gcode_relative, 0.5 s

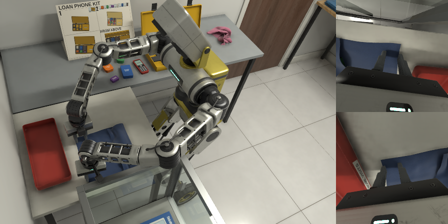R 541 -44 21, -1 0 -100, -100 -1 1, 32. L 561 162 21, 0 0 -100, 99 -17 0, 32. Base. Camera 698 745 1152, -41 -51 -76, -86 49 13

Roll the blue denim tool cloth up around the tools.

T1 G91 G1 X-0.1 Y0.1 Z-8.4 A0.0 B0.0 C0.0 S31.6
T2 G91 G1 X0.3 Y0.0 Z-7.9
